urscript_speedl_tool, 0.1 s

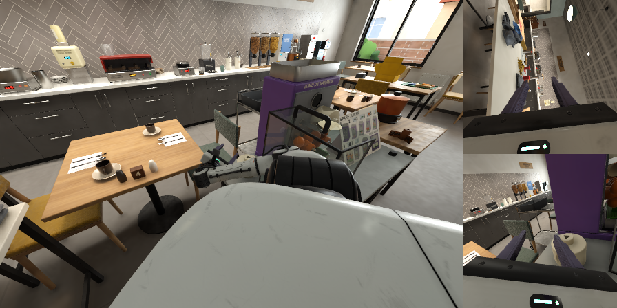R -13 462 660, 36 18 92, 83 39 -40, 74. L -493 279 -435, -91 -1 41, 1 -100 -2, 61. Base. Head -72 36. Camera 622, 0 59 81, 100 0 0

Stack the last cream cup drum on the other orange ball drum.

speedl(in_tool([0.059, 0.097, 0.112, -1.10, -0.42, -0.14]), a=5) # right
rq_move(107) # right
speedl(in_tool([0.000, 0.000, 0.000, 0.00, 0.00, 0.00]), a=5) # left
rq_move(132) # left
set_base([0.000, 0.000, 0.00])
set_head([0.00, 0.00])
